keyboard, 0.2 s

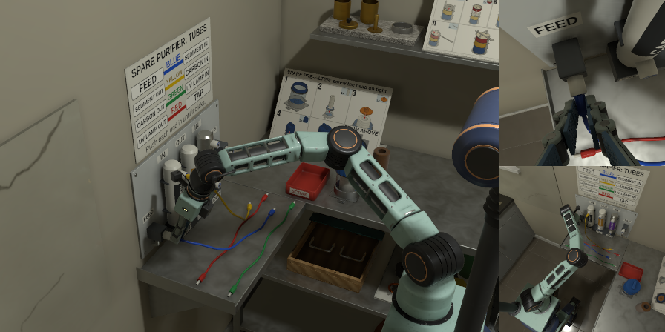R -196 1067 1293, -35 92 17, 44 0 90, 14. Base. Camera 1189, 0 54 84, 100 0 0

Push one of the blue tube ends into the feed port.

> a2 w1 x14
